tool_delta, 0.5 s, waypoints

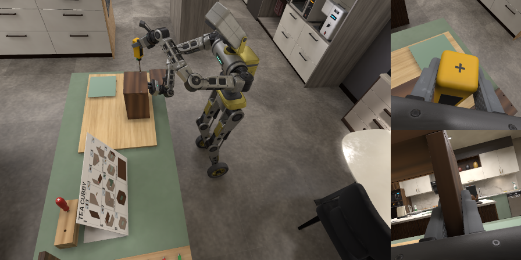R -252 1002 1196, -87 -47 -15, -18 1 98, 16. L -254 728 1201, -72 56 41, 50 1 86, 42. Base. Camera 2019, 8 77 63, 99 -11 0

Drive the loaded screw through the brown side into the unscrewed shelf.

R500501500500500502485 L513488464500501500490 B500500500
